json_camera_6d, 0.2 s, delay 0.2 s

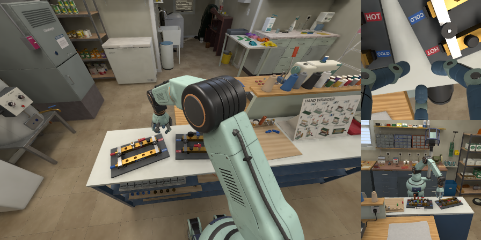R -107 60 733, -1 67 74, -83 -42 37, 33, tips 0 -25 147, 22 12 146, -21 13 147. Base. Head -6 47. Camera 715, 0 -68 -73
{"arm": {"position": [-0.107, 0.060, 0.733], "rotation": [-0.561, 0.608, -0.561, -0.828, -0.418, 0.375], "gripper": 0.033, "thumb": [0.000, -0.025, 0.147], "index": [0.022, 0.012, 0.146], "middle": [-0.021, 0.013, 0.147]}, "base": [0.000, 0.000, 0.000], "head": [-0.106, 0.821]}

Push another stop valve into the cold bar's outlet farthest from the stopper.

{"arm": {"position": [0.006, 0.038, 0.749], "rotation": [-0.509, 0.631, -0.586, -0.861, -0.377, 0.342], "gripper": 0.032, "thumb": [0.000, -0.024, 0.147], "index": [0.021, 0.012, 0.147], "middle": [-0.021, 0.012, 0.147]}, "base": [0.000, 0.000, 0.000], "head": [-0.108, 0.821]}
